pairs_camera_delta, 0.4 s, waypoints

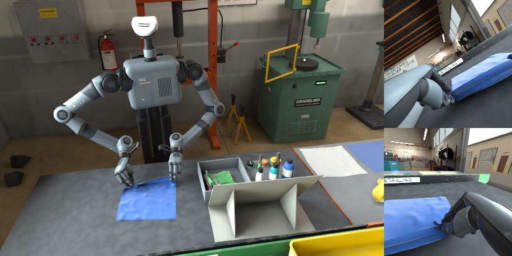R -305 278 1391, 46 89 3, -50 29 -82, 0, tips 16 38 125, 24 51 125, 6 50 125, -14 43 56. L -98 256 1411, -4 100 -7, -9 6 99, 0, tips 17 -38 125, 24 -51 125, 6 -46 124, -14 -43 56. Base. Camera 1782, -4 -87 -50

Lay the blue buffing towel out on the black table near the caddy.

R: position x=-4 y=+0 z=+2 rotation rx=-0.1 ry=-0.2 rz=+0.5 thumb thumb_x=+3 thumb_y=+18 thumb_z=-8 index index_x=+0 index_y=-6 index_z=-3 middle middle_x=+0 middle_y=-3 middle_z=-4 ring ring_x=+0 ring_y=-1 ring_z=+2 | L: position x=+2 y=-2 z=+2 rotation rx=+0.0 ry=+0.0 rz=+0.0 thumb thumb_x=+2 thumb_y=-18 thumb_z=-8 index index_x=+0 index_y=+6 index_z=-3 middle middle_x=+0 middle_y=+1 middle_z=-3 ring ring_x=+0 ring_y=+1 ring_z=+2 | base forward=+0 left=+0 turn_left=+0.0
